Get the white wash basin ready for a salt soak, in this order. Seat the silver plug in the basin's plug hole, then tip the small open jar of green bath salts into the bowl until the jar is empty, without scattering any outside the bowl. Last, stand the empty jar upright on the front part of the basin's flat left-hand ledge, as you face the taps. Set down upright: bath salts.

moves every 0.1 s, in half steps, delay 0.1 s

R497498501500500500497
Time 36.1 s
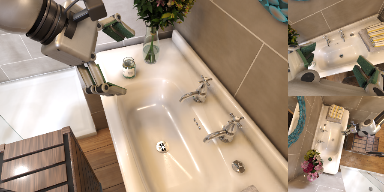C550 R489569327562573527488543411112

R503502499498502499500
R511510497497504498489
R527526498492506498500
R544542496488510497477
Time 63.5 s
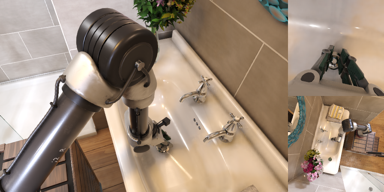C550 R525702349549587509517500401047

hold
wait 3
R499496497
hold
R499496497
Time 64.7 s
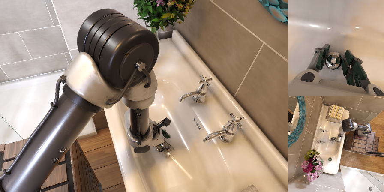C550 R525700348549587508517500401048

R479426515502494492527
R468410534506486483500
R461402553508478472520
R453400567511474467500
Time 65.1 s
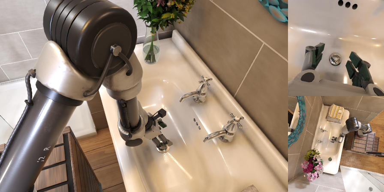C550 R520684353556581514524501403078

R449404574513474466519
R443412583516472465500
R439424589516470465509
R432440597517468468500
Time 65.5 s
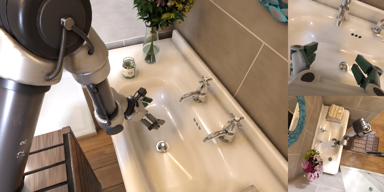C550 R509665370569564534543501410108

R427456603518468471500
R421472604518470471500
R418484605518470474500
R418490605519470476500
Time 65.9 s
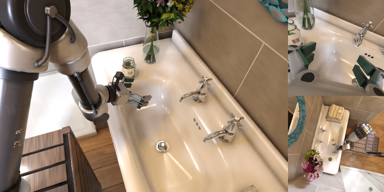C550 R493658391571543555561500421112

R422492603521472477500
R429492591521476480500
R441494572519482484500
R458496550515486490500
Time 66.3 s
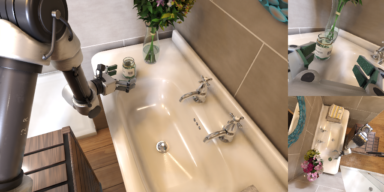C550 R479656410566527570573499432112

R474496531510490495500
R487496513
hold
hold
